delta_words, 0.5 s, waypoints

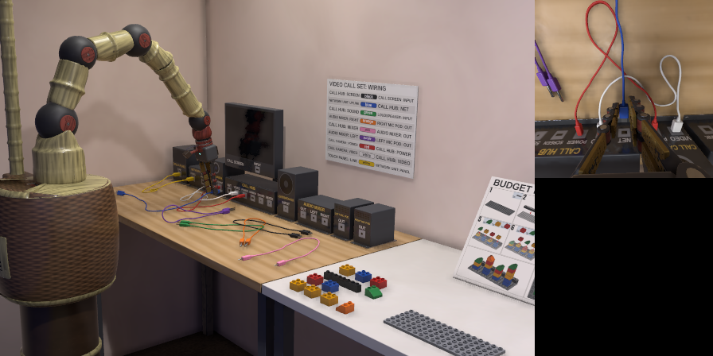R -211 593 2522, 16 98 12, -61 0 79, 18. Base. Camera 1451, 0 21 98, 100 0 0

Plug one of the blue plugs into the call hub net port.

R right 18 down 4 away 13 tipaway 0 close 18 B500500500
